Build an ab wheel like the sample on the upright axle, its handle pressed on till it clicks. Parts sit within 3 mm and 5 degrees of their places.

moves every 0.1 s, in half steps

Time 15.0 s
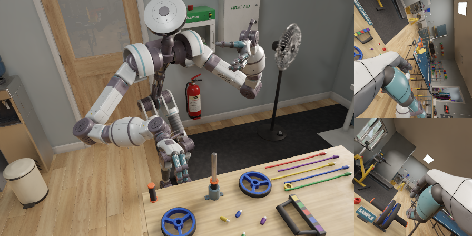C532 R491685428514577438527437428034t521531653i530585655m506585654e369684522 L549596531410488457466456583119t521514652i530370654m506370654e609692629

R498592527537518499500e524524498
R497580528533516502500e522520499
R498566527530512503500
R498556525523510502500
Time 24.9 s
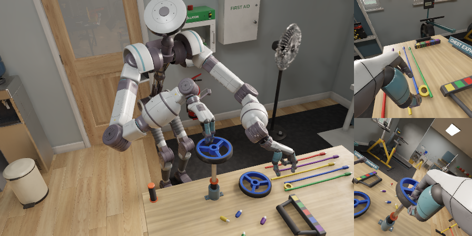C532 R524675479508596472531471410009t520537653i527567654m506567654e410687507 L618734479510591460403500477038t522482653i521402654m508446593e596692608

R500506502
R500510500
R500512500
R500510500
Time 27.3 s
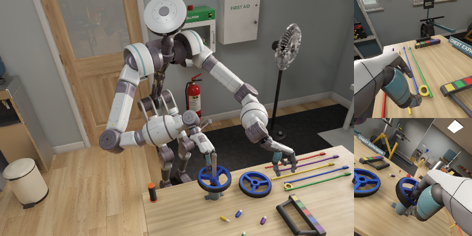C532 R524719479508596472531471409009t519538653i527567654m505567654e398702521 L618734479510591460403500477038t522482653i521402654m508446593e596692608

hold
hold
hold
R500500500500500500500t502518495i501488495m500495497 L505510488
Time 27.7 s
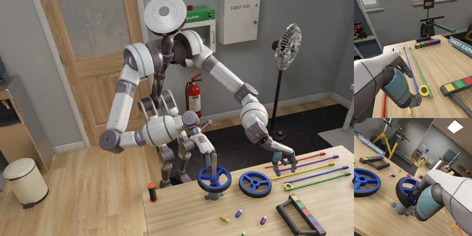C532 R524719479508596472531471410009t519538653i527567654m505567654e398703521 L618734478510591460403500477038t522482653i521402654m508446593e596692608

Rt500501500i500499500m500499500 L511520477
R500500500t500499500i500501500m500501500 L514532472
L514540472
Rt500500499i500501499m500501499 L509542479e485500481
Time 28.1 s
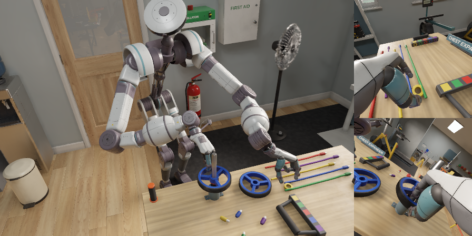C532 R524719479508596472531471409014t519535653i527569655m505569655e398703521 L621742472509591460403500477038t522482653i521402654m508446593e592692603

Rm500501500 L505538488
Rt501496500i500505500m500505500 L503530495
Rt502493501i501513500m500512500 L500522498
Rt502491501i502516500m501515500 L500512500
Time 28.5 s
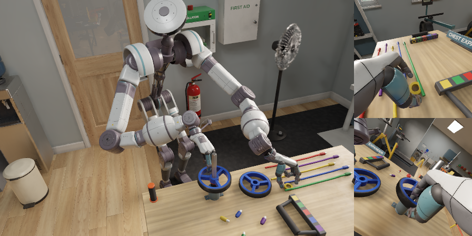C532 R524719479508596472531471410027t520530653i528578654m505577654e398703521 L621748471510591460403500477038t522482653i521402654m508446593e590693602

Rt501495500i502511500
Rt501499500m500505500
Rt500502500i501500500
Rt500503500
Rt500503500 L500504500
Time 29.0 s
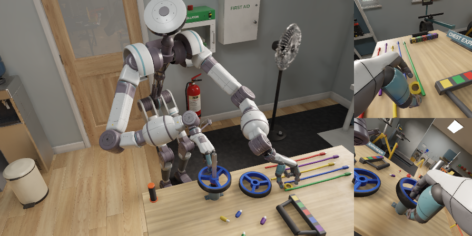C532 R524719479508596472531471410036t521529653i530585654m506585654e398703521 L621748471510591460403500477038t522482653i521402654m508446593e590693602

L500510500
L500512500
L500500500
L502500500
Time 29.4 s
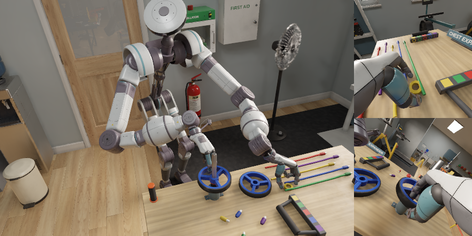C532 R524719479508596472531471410034t521531653i530585654m506585654e398703521 L621749472509591460403500477038t522482653i521402654m508446593e590694602

hold
Lt499500500
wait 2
R492476502 L500504500t499499500i500501500
R480454503 L500508500t499495500i500505500
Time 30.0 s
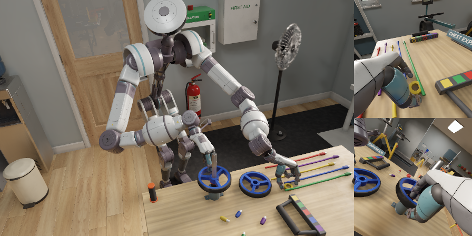C532 R523717479508596472531471410034t521531653i530585654m506585654e397702521 L621749471510591460403500477038t522482653i521402654m508446593e590694602

R450456498500502500500 Lt500495500
R421472491501506498500e425468504 Li500505500
R405486484504514493500e413468513 L502508500t499495500i500505500
R403496481506522490500e417474521
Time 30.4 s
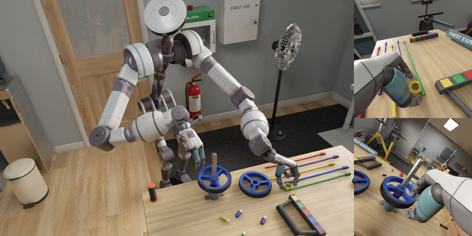C532 R508710478509596472525471408034t521531653i530585654m506585654e384696522 L621749471509591460403499477033t522480653i522408655m508446593e590694602

R405502482507526488500e422478527 Li500505500
R407504482507530488500e425476529 Lt499495500i500505500
R407508482507530488500e429472528
R409508481507530488500e431470528 Lt499494500i500505500
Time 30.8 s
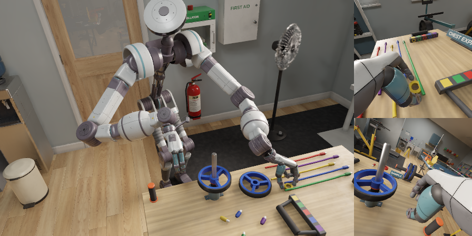C532 R487711474513596475502475403034t521531653i530585654m506585654e366690528 L621749471509591460403499477029t522479654i522413655m508446593e590694602

R409508481507530488500e433468529 Lt499494500i500505500
R409508481507532488500e435460528 Lt499494500i501505500
R409508481507532488500 Lt499493499i501505500
R409508481505530488500 Lt499493499i501505500
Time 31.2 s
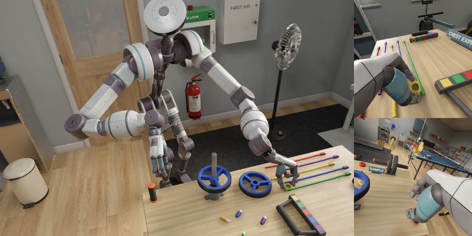C532 R467713470518596477477481405034t521531653i530585654m506585654e351681534 L621749471509591460403499477024t523477654i523418655m508446593e590694602

R407510482505528488500 Lt499496499i500502499
R409508483505526488500e434420527 L502504500t499493499i500505499m500500498
R424506486506520492500e447418517 L500480500t499492499m500501496
R444504489505514495500e464432511 L496450501i501505499
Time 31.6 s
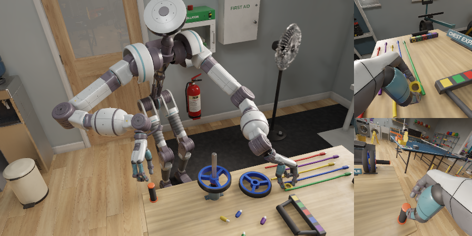C532 R447715467522595477458488410034t521531653i530585654m506585654e337665540 L621747471509591460403500477022t522475653i523419655m508446591e590694602

R469502493501508498500e484460504 L479424499502504500500t500495499i501504499m500500496
Re496490501 L457416500502508500500m500500496
L440416498500516500500
L430426499500524500500t500494500i500505499m500500497
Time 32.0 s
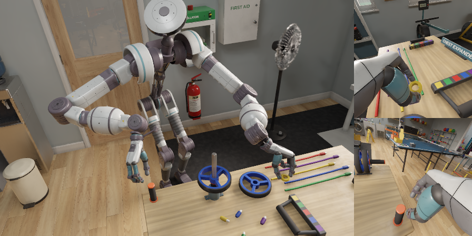C532 R443715466522595477454489412034t521531653i530585654m506585654e335660541 L613730471507591460401500483022t522475653i523419655m509446586e594690603

L425428498500528500500i500506498m500499497e519484510
L421432499500530502500t501493499e518480506
L419436499500532502500m500499497e516484504
L417440498502534500500e511486501
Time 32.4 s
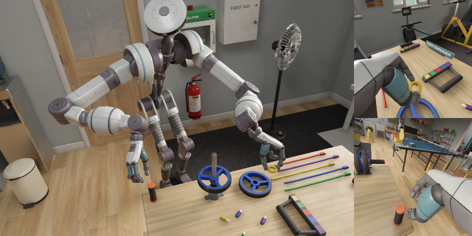C532 R443715466522595477454489412034t521531653i530585654m506585654e335660541 L596715471498591459400500505022t522474653i523419654m509445583e597687605

L417440498500534500500i501506499e510484498
L417438496500536502500e509482496
L417442498500536502500e506482492
L417438498500536502500e503478489
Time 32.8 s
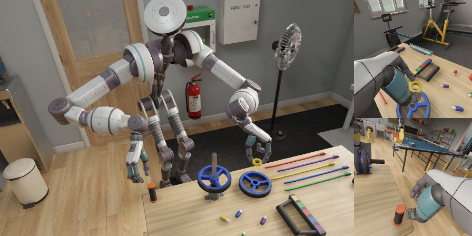C532 R443715466522595477454489412034t521531653i530585654m506585654e335661541 L577702470488591461405501531022t522474653i523419655m509445581e599683603

L417440498500536502500e501478485
L417440496500534502500e498478482
L417440496500532502500e496476476
L417438498500532502500e494474475
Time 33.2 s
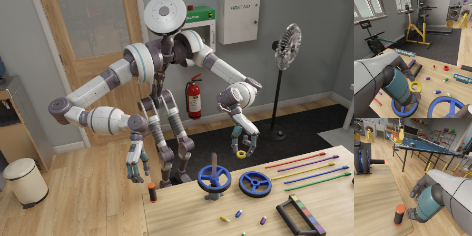C532 R443715466522595477454489412034t521531653i530585654m506585654e335661541 L561690470480591464414501551022t522474653i523419655m509445581e599678599

L417442498500532502500e489476472
L421440497500528500500e486474468
L434454498500522500500t500495500e487478472
L448462498500516502500i500505499
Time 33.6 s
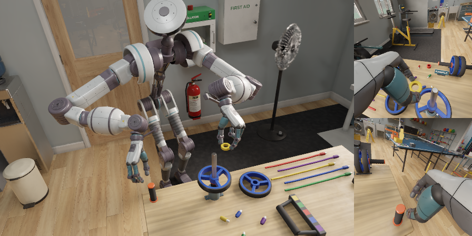C532 R443715466522595477454489412034t521531653i530585654m506585654e335661541 L541676469472591470428501570022t522474653i523419655m509445581e596672593

L473480498500508502500t500496499i500504499m500500502
hold
L502500500t501496499m500501503
hold
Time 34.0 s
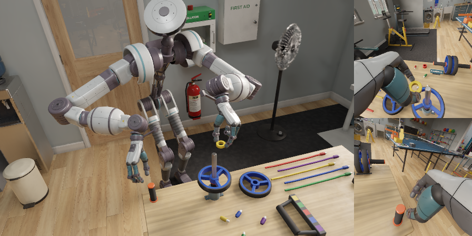C532 R443715466522595477454489412034t521531653i530585654m506585654e335661541 L538673469471591472431500572022t522475653i523418655m509445583e595671591

hold
hold
R498500500 L498500500
R498500499
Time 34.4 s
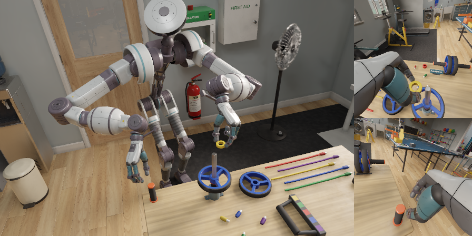C532 R443715466522595477454489412034t521531653i530585654m506585654e335660541 L538673469470591472431500572022t523475653i523419655m509446584e595671591

hold
hold
L500500498
hold
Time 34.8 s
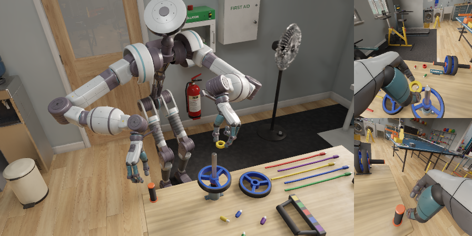C532 R443715465522595477454489412034t521531653i530585654m506585654e335660541 L537673469470591472431500572022t523475653i523419655m509446584e595671591

Rt500496500i500504500m500504500 L492500494
Rt500493500i500507500m500507500 L478498485
Rt500492500i500508500m500508500 L465498476
L462504472
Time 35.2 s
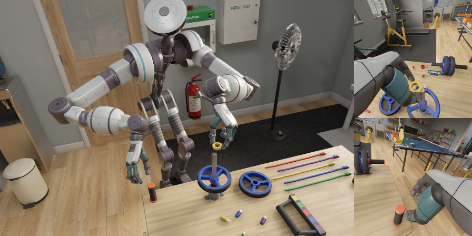C532 R443715465522595477454489412048t521524653i530592654m505593654e335660541 L532673465470591472431500572022t523475653i523419655m509446584e592671588

L468512477
L485518487
L495516497e498502500
L500508500
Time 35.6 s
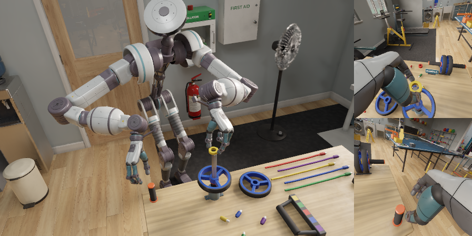C532 R443715465522595477454489412051t521522653i530594654m505594654e335660541 L529676463471591472431500572022t523475653i523419655m509446584e588671585

hold
hold
hold
L500502500
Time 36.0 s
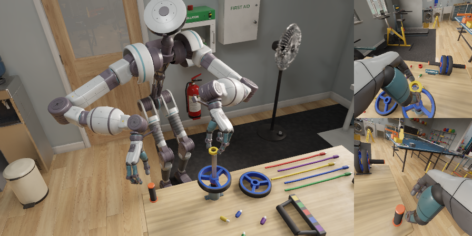C532 R443715465522595477454489412051t521522653i530594654m505594654e335660541 L529676463470591472431500572022t523475653i523419655m509446584e588671585

L500508500
L500512500
L500512500
L500510500
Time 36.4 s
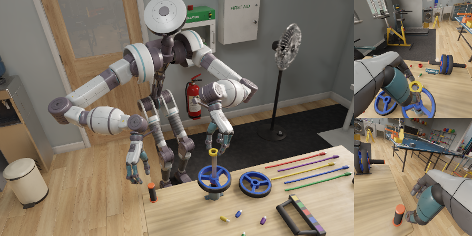C532 R443715465522595477454489412051t521522653i530594654m505594654e335660541 L529679463470591472431500572022t523475653i523419655m509446584e588673586

L500510500
L500510500
L500508502
hold
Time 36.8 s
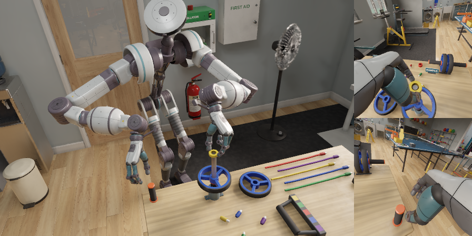C532 R443715465522595477454489412051t521522653i530594654m505594654e335660541 L529680463470591472431500572022t523475653i523419655m509446584e588674586

L500500500
hold
L500504500
L500518500
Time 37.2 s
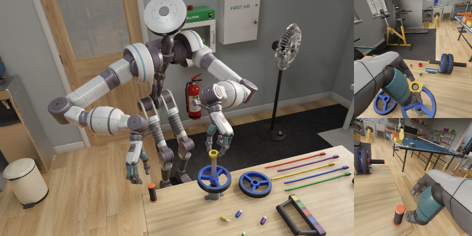C532 R443715465522595477454489412051t521522653i530594654m505594654e335660541 L529681463470591472431500572022t523475653i523419655m509446584e588674586

L500534500
L500548500
L500558498e501524514
L500566500
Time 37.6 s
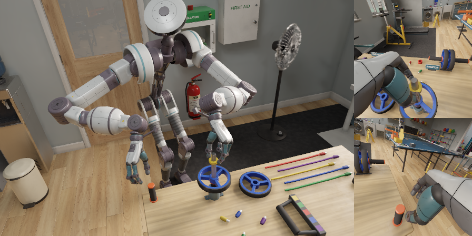C532 R443715465522595477454489412051t521522653i530594654m505594654e335660541 L529692463470591472431500572022t523475653i523419655m509446584e588679589

L500566500
L500566500t499496500
L502564500e498526517
L502556500
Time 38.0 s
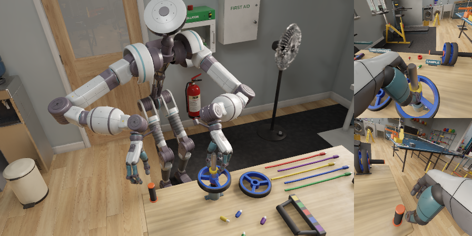C532 R443715465522595477454489412051t521522653i530594654m505594654e335660541 L529706463470591472431500572022t522475654i523419655m509446584e587686592

L500546500
L498532500
L500520500
L500510500
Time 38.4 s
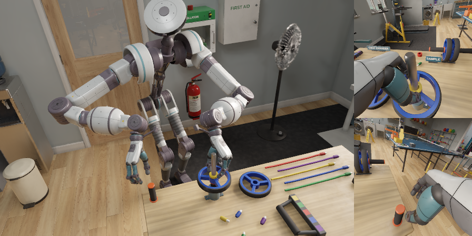C532 R443715465522595477454489412051t521522653i530594654m505594654e335660541 L529713463470591472431500572022t522475654i523419655m509446584e586689594

hold
hold
L500500500t500497500i500503500
Lt500499500i500501500
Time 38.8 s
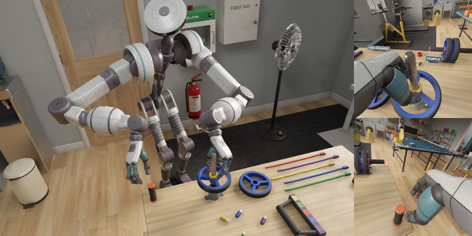C532 R443715465522595477454489412051t521522653i530594654m505594654e335660541 L529713463470591472431500572022t522475654i523418655m509446584e586689594

Lt500501500i500500499
Li500500499
Lt500501500i500499500
Lt500501500i500499500
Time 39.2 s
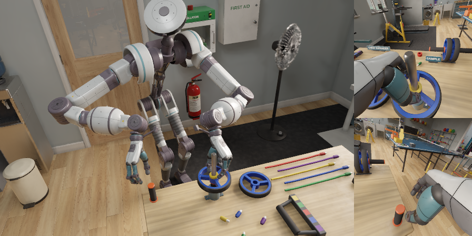C532 R443715465522595477454489412051t521522653i530594654m505594654e335660541 L529713463470591472431500572024t522476654i523417655m509446585e586689594

Lt500504500i499496500
L503498503t500506500i499491500m500500503
L518480514t500508499i499487500
L536466528500502500500i499489500
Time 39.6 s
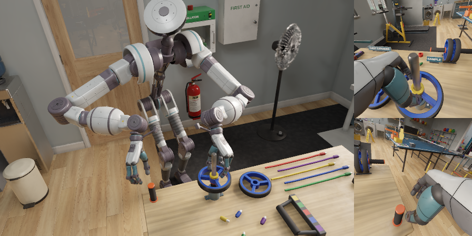C532 R443715465522595477454489412051t521522653i530594654m505594654e335660541 L531710465471591471431500572036t521483653i522406655m509446587e587689595

L560476543499508496500t500503500m500500505e557484546
L579500553498512492500t500499500m500500505e568488568
L580514550495520489500e567492578
L568520541495526487500t500498500e557492572
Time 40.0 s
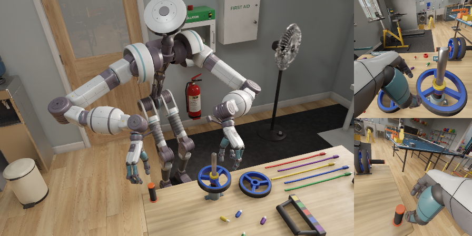C532 R443715466522595477455489412051t521522653i530594654m505594654e334660541 L547710475474592472440507580039t521483653i521402654m509446592e600687608

L539514523498518490500m500500501
L512506507499508496500
hold
hold
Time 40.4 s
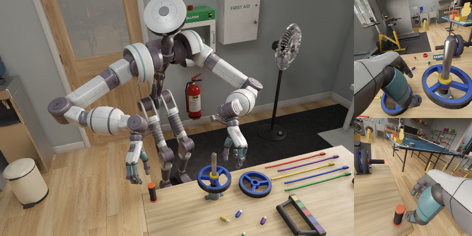C532 R443715465522595477454489412051t521522653i530594654m505594654e335660541 L550711477475593473445510583038t521483653i521402654m509446593e605686614

hold
Lt500503501i501495501m500500505
Lt500513502i503486502m499496525
Lt500523500i505475500m497471550
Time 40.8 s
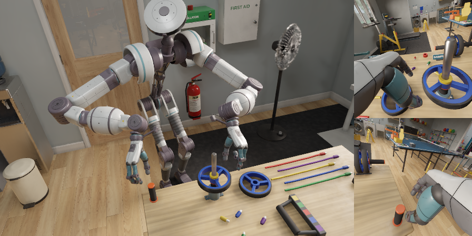C532 R443715465522595477454489412051t521522653i530594654m505594654e335660541 L551711477475593473445510583052t521491655i523392656m508445610e605686614

Lt500524498i507475498m497442552
Lt500519497i506483497m499431534
Lm500452511
Lt500504499m500476501
